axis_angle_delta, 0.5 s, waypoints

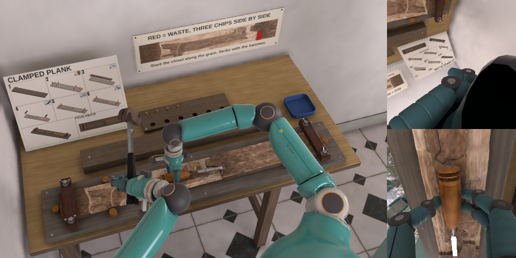R 600 -135 44, 2 0 -100, 81 -58 1, 24, tips 0 -22 145, 12 20 146, -12 20 146. L 574 120 349, 88 1 -47, 28 80 54, 0, tips 0 3 139, 12 33 61, -12 32 60. Base. Camera -7 528 1376, 40 -50 -77, -78 -62 0

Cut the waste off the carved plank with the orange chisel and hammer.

right position: -0.3 -0.3 3.7; rotation: 0.85 -0.52 0.10 5.1; gripper: 1.0; thumb: 0.0 2.9 -1.4; index: 0.0 -2.3 -0.9; middle: 0.0 -2.3 -0.9
left position: -1.5 -2.9 -0.5; rotation: 0.77 0.56 -0.31 2.8; thumb: 0.0 -0.5 -0.2; index: 0.0 -2.4 -3.8; middle: 0.0 -4.5 -4.0
base: 0.0 0.0 0.0
